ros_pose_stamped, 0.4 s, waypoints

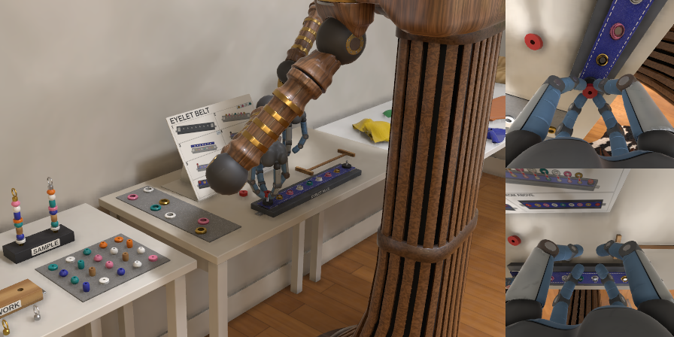R 495 -149 114, 0 0 -100, -78 -63 0, 41, tips 0 -31 178, 30 0 179, 0 30 179, -31 0 179. L 387 119 68, 0 0 -100, -45 -89 0, 24, tips 0 23 178, 22 0 178, 0 -21 178, -22 0 178. Base. Camera -726 1727 942, 55 -75 -38, -81 -59 1
right_pose: {position: {x: 0.4950, y: -0.1494, z: 0.1145}, orientation: {x: 0.903, y: -0.429, z: 0.000, w: 0.001}}
right_gripper: {position: 0.0412}
right_thumb: {thumb_x: 0.0000, thumb_y: -0.0308, thumb_z: 0.1784}
right_index: {index_x: 0.0302, index_y: 0.0003, index_z: 0.1785}
right_middle: {middle_x: 0.0001, middle_y: 0.0301, middle_z: 0.1787}
right_ring: {ring_x: -0.0306, ring_y: 0.0000, ring_z: 0.1787}
left_pose: {position: {x: 0.3872, y: 0.1191, z: 0.0682}, orientation: {x: -0.973, y: 0.230, z: 0.000, w: 0.001}}
left_gripper: {position: 0.0243}
left_thumb: {thumb_x: 0.0000, thumb_y: 0.0230, thumb_z: 0.1778}
left_index: {index_x: 0.0223, index_y: 0.0002, index_z: 0.1779}
left_middle: {middle_x: 0.0002, middle_y: -0.0209, middle_z: 0.1782}
left_ring: {ring_x: -0.0217, ring_y: 0.0000, ring_z: 0.1781}
base: {forward: 0.0000, left: 0.0000, turn_left: 0.000}

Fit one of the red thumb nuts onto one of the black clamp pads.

right_pose: {position: {x: 0.4945, y: -0.1503, z: 0.1141}, orientation: {x: 0.903, y: -0.429, z: 0.000, w: 0.001}}
right_gripper: {position: 0.0416}
right_index: {index_x: 0.0306, index_y: 0.0003, index_z: 0.1787}
right_middle: {middle_x: 0.0001, middle_y: 0.0305, middle_z: 0.1788}
right_ring: {ring_x: -0.0304, ring_y: 0.0000, ring_z: 0.1790}
left_pose: {position: {x: 0.3872, y: 0.1191, z: 0.0602}, orientation: {x: -0.972, y: 0.234, z: 0.000, w: 0.001}}
left_gripper: {position: 0.0097}
left_thumb: {thumb_x: 0.0000, thumb_y: 0.0135, thumb_z: 0.1725}
left_index: {index_x: 0.0073, index_y: 0.0000, index_z: 0.1700}
left_middle: {middle_x: 0.0001, middle_y: -0.0061, middle_z: 0.1702}
left_ring: {ring_x: -0.0067, ring_y: 0.0005, ring_z: 0.1701}
base: {forward: -0.0004, left: -0.0001, turn_left: 0.000}
